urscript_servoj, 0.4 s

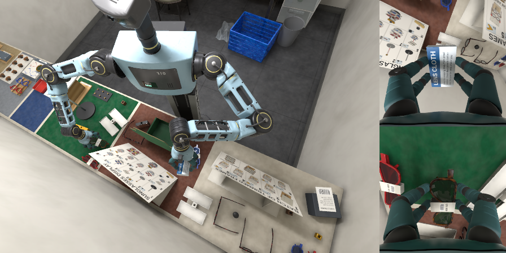R joints 27 83 -72 85 86 -44 -169, 322 -526 59, 1 0 -100, -99 15 -1, 44, tips 19 -29 131, 19 31 131, -19 31 131, -19 -31 131. L joints 62 46 -57 130 61 -105 -20, 437 144 365, 37 0 -93, 0 100 0, 44, tips 19 29 131, 19 -32 131, -19 -31 131, -19 30 131. Torso joints 858. Base. Camera 531 263 1112, -33 -15 -93, -14 98 -11
servoj([0.4649, 1.4519, -1.2518, 1.4849, 1.5027, -0.7748, -2.9506]) # right
rq_move(154) # right
set_thumb([0.019, -0.029, 0.131]) # right
set_index([0.019, 0.031, 0.131]) # right
set_middle([-0.019, 0.031, 0.131]) # right
set_ring([-0.019, -0.031, 0.131]) # right
servoj([1.0859, 0.8058, -0.9932, 2.2707, 1.0573, -1.8300, -0.3481]) # left
rq_move(154) # left
set_thumb([0.019, 0.029, 0.131]) # left
set_index([0.019, -0.032, 0.131]) # left
set_middle([-0.019, -0.031, 0.131]) # left
set_ring([-0.019, 0.030, 0.131]) # left
set_torso([0.858])
set_base([0.000, 0.000, 0.0000])

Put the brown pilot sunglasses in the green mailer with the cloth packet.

servoj([0.5243, 1.7733, -1.1759, 1.8153, 1.5927, -0.8421, -2.9350]) # right
rq_move(187) # right
set_thumb([0.019, -0.021, 0.129]) # right
set_index([0.019, 0.017, 0.128]) # right
set_middle([-0.019, 0.017, 0.128]) # right
set_ring([-0.019, -0.018, 0.128]) # right
rq_move(188) # left
set_thumb([0.019, 0.020, 0.129]) # left
set_index([0.019, -0.019, 0.128]) # left
set_middle([-0.019, -0.017, 0.128]) # left
set_ring([-0.019, 0.018, 0.128]) # left
set_base([0.000, 0.000, -0.0001])
